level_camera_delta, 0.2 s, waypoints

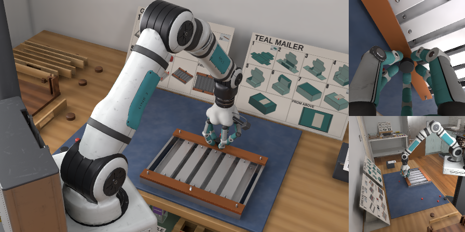R 189 966 1187, 0 100 0, -97 0 23, 34, tips 0 -25 146, 24 -7 147, 15 20 147, -14 20 147, -24 -8 147. Base. Camera 1833, 2 59 81, 100 -4 0

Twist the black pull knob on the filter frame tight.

R500500500500503499497t500502500i497501500m498498500r502497500l503500500 B501500500
